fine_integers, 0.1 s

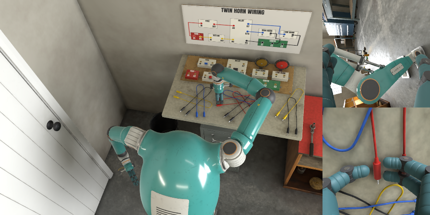R 515 -91 864, -12 -5 -99, -95 -29 13, 19, tips 0 -18 129, 12 17 130, -12 17 130. L 24 370 455, -68 -63 -38, 24 29 -93, 126, tips 0 75 145, 12 -74 147, -12 -74 147. Base. Camera -509 -291 2340, 50 29 -82, 29 -94 -16
51508,-9104,86424,24357,-18068,-1015,1863,0,-1846,12937,1152,1727,13039,-1151,1727,13039,2350,36981,45502,-8632,-21059,13891,12610,0,7515,14544,1152,-7405,14655,-1151,-7405,14655,0,0,0

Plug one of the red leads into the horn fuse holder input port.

51502,-9114,85617,24355,-18078,-1020,1898,0,-1818,12950,1151,1821,13054,-1152,1821,13054,2365,37000,45496,-8632,-21060,13890,12610,0,7515,14544,1152,-7406,14654,-1151,-7406,14654,-6,-3,0
